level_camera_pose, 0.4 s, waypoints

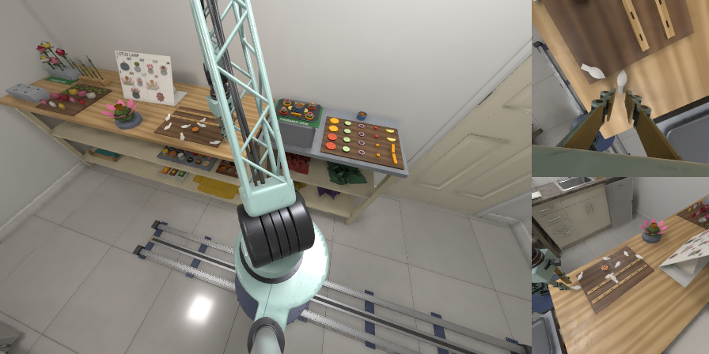R -209 687 786, 0 100 1, 78 0 63, 26. Base. Camera 745, 0 81 58, 100 0 0
R448672447500600501578500563026 B500500500

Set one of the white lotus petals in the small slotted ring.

R448680446500600500578500562026
